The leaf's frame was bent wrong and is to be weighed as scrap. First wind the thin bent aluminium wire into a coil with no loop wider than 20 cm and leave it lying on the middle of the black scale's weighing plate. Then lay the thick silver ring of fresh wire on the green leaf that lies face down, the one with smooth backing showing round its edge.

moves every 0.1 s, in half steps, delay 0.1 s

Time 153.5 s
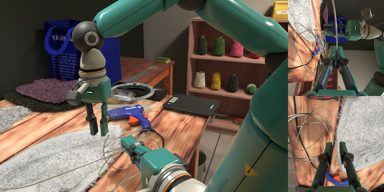C522 R470578384502600496403503523016e532495413 L492568352447500585500400500000e543501284

hold
hold
hold
R497482508500502500504
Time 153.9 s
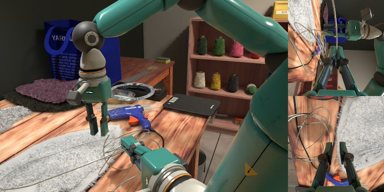C522 R470578384502600496403503523016e532495413 L492568352447500585500400500000e543501284

R491466514500504500500
R486452520497508499500
R488450524494518496500
R506474521486552486500
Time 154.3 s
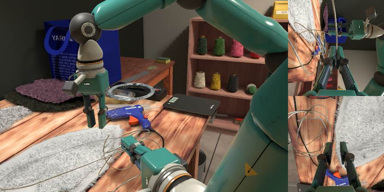C522 R469573386502600496403503525019e532495415 L492568352447500585500400500000e543501284

R529502514480584476500
R539516513478596466500
R542516514480598460500
R542516514482596455500
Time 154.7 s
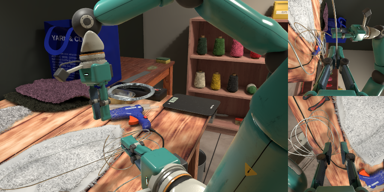C522 R473570391512597478433524570020e533494422 L492568352447500585500400500000e543501284

R541516512485594450500
R541518512488590442500
R542522509492582441500
R540536497495558455500
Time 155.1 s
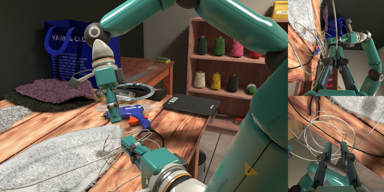C522 R482575394523586455508545589020e533495432 L492568352447500585500400500000e543501284

R536550488497534471500
R528546485499516486500
R518532486
R510516492
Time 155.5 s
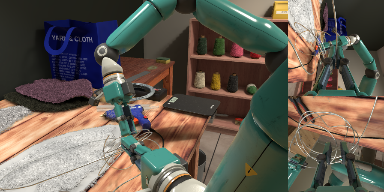C522 R489584392528578444546540579020e532499435 L492568352447500585500400500000e543501284

hold
hold
hold
R499490503501498502480
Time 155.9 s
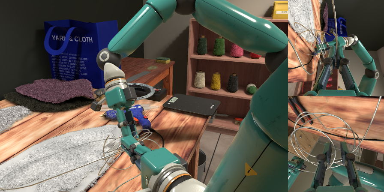C522 R490587391528579445546540579020e532499435 L492568352447500585500400500000e543501284

R497486503501496502500
R497488503
hold
hold
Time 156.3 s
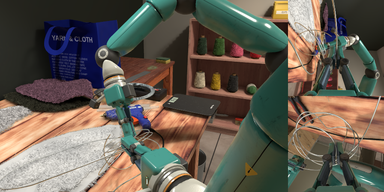C522 R489585391528579445544540580002e532499435 L492568352447500585500400500000e543501284

hold
hold
L502498499500500500514
hold
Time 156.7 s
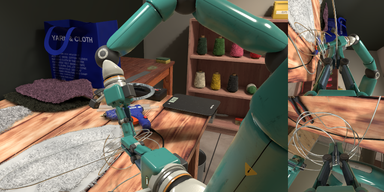C522 R489585391528579445544540580001e532499435 L492568352447500585500400500000e543501284

hold
hold
hold
hold
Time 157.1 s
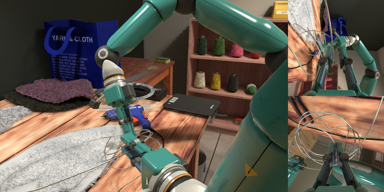C522 R489585391528579445544540580001e532499435 L492569351447500585500400500014e543501283

hold
hold
hold
R497498508499490503500 L501496502
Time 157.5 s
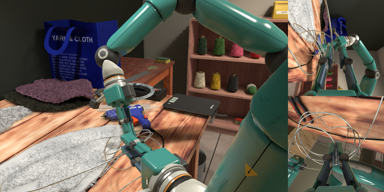C522 R489585391528579445544540580001e532499435 L492569351447500585500400500014e543501283

R489498515500478504500 L501496502501502502500
R481494523506466510500
R476488527513458516500
R475480525520458522500
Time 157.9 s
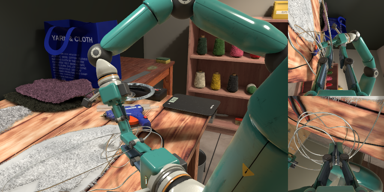C522 R487585395532581451529540587001e530502433 L492568352448500585500400500014e543502284

R475478525521458526500
R473476524520460529500 L502496499
R468476523518462529500
R465478525514460531500
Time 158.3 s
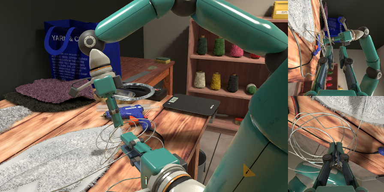C522 R481581400528592474493529595001e530500428 L492568352448500585500400500014e543502284

R464480523511460528500
R469488519505466519500 L501496502
R477494511501474513500
R489498504500486506500 L502496499
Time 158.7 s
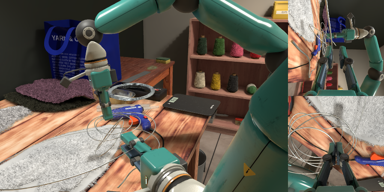C522 R472577405514598488459517590001e531497426 L492568352448500585500400500014e543502284

R496498501 L502496499
hold
hold
hold
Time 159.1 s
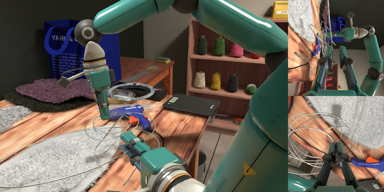C522 R471578405513598488456516588001e531498426 L492568352448500585500400500014e543501284

hold
hold
L509498486500498500500
L518498474
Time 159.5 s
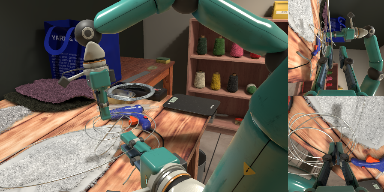C522 R471578405513598488456516588001e531498426 L493568351448500585500400500014e543501284

L514496480
hold
L501498502
hold
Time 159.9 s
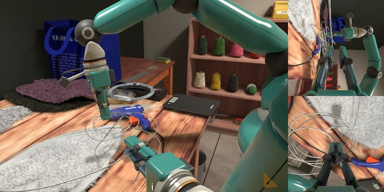C522 R471578405513598488456516588001e531498426 L494568348447500585500400500014e545501281

hold
hold
hold
hold
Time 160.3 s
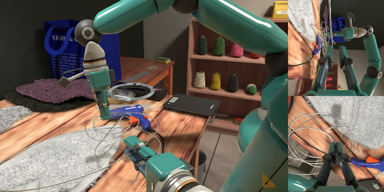C522 R471578405513598488456516588001e531498426 L494568348447500585500400500014e545501281

L502496499500500500486
hold
hold
hold
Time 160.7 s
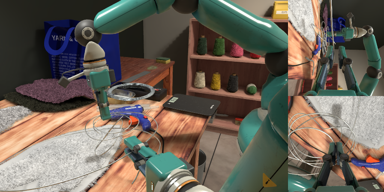C522 R471578405513598488456516588001e531498426 L494568348447500585500400500006e545501281

hold
hold
hold
hold
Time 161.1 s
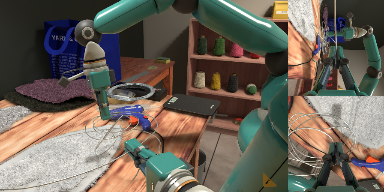C522 R471578405513598488456516588001e531498426 L494568348447500585500400500000e545501281

hold
R493496488499480503500
R483496472498456507500
R474498455498434512500
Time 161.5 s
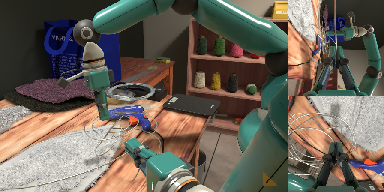C522 R470577404513599489451516585001e530499425 L495568348447500585500400500000e545501281

R470500441499418513500
R474500435500410515500
R479500435498408516500
R485500435495408515500
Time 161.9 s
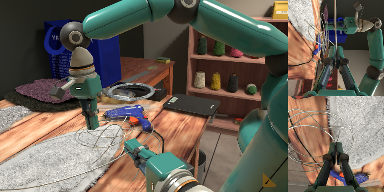C522 R464578391508600495407509536001e527504415 L494568348447500585500400500000e545501281

R490500437494408513500
R498500441493406509500
R506498444493404505500
R523494448493404503500
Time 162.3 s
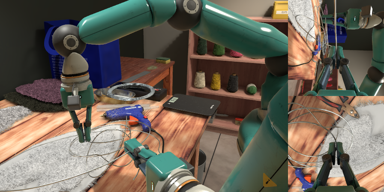C522 R462579377504600494405502468002e526507406 L494568348446500584500400500000e545501281

R540490454493406503500
R559486464491406506500
R573484473490406506500
R578482485488406507500
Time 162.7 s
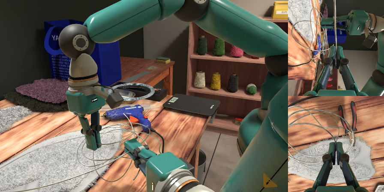C522 R470577368506600493441497419001e529501403 L494568348446500584500400500000e545501281

R576484496488408507500
R563488503489424504500
R545492506493446503500
R523494504496470501500
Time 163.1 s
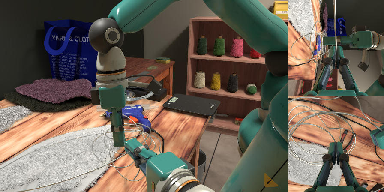C522 R487575367507599488507487401001e538488408 L495568348447500585500400500000e545501281

hold
R503498501
hold
hold
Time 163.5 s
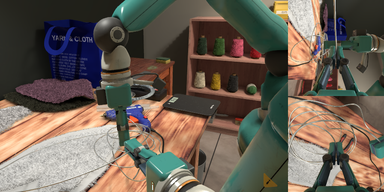C522 R488574367508599487514486402001e539486409 L494568348446500584500400500000e545501281

hold
hold
R500496500500496500500
R498496501500504500500
